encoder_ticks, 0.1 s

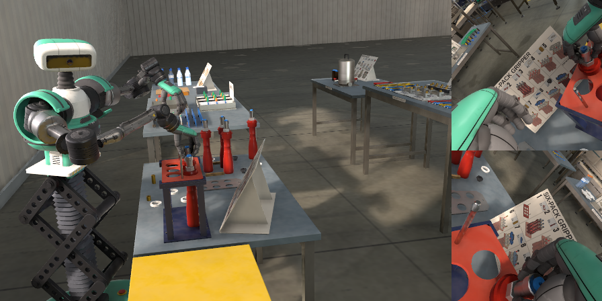R joints 79 39 -72 106 67 -62 18, 508 -12 292, 4 3 -100, 67 74 5, 20, tips 16 28 124, 22 63 126, 4 63 125, -12 57 122, -28 59 109. L joints 83 74 -52 134 -99 86 -136, 398 198 419, -1 0 -100, -97 25 1, 39, tips 15 -20 124, 21 -73 125, 4 -74 125, -12 -73 122, -28 -76 109. Torso joints 288. Base. Camera 977 -1678 799, -18 94 -28, 98 17 -5
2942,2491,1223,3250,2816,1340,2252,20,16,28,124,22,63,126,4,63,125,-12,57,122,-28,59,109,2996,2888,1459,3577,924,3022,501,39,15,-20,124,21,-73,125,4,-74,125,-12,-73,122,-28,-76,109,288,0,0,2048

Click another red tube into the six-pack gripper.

2934,2492,1220,3249,2807,1348,2251,5,18,53,115,20,46,120,5,54,122,-12,58,122,-28,59,109,2996,2889,1459,3578,924,3022,501,39,15,-19,124,21,-73,125,4,-74,125,-12,-74,122,-28,-76,109,288,0,0,2048
